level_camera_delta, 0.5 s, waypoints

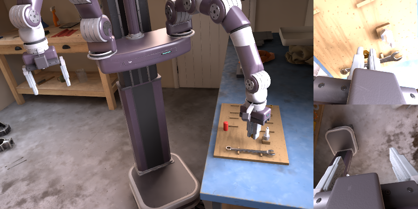R -395 341 762, 0 100 0, -93 0 -37, 94. L 287 645 779, 0 100 0, 66 0 -75, 12. Base. Camera 706, -7 51 86, 99 13 0

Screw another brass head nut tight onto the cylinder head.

R500500501500500500500 L526439620501451500488 B500500500
